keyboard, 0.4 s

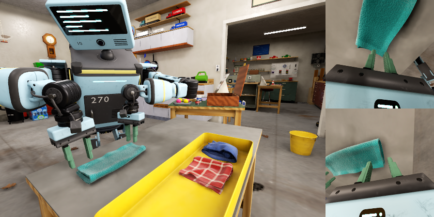R -260 236 446, 7 99 10, -62 12 -78, 45. L -144 255 658, -2 100 -1, -93 -2 36, 24. Base. Camera 302, 0 18 98, 100 2 0

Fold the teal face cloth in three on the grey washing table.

L> d14 r9 s11 q31 j3 z10
